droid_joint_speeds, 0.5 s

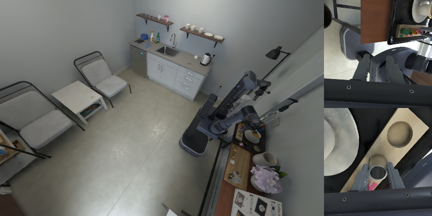R joints -60 27 -28 115 -6 53 87, 334 -27 1054, 0 0 -100, -76 -65 0, 33. L joints 12 7 -34 78 15 106 -44, 321 418 1215, 0 -57 -82, 0 -82 57, 31. Torso joints 584. Base. Camera -259 -1094 2167, -27 55 -79, 83 54 9

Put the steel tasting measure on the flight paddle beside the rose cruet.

[0.00, 0.00, 0.00, 0.00, 0.00, 0.01, 0.00, 0.57, 0.00, 0.00, 0.00, 0.00, 0.00, 0.00, 0.00, 0.72, 0.000, 0.000, 0.000, 0.000]
